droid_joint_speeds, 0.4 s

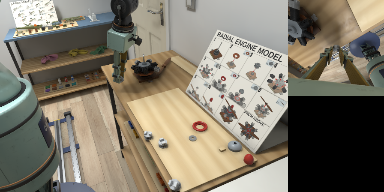R joints -13 39 137 54 17 2, 485 186 879, -16 21 -96, -69 -72 -5, 28. Torso joints 166. Camera 292 -753 1353, 26 80 -53, 93 -36 -9

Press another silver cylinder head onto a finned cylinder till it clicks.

[-0.54, -0.07, 0.13, 0.15, -0.66, 0.21, 0.85, 0.000]
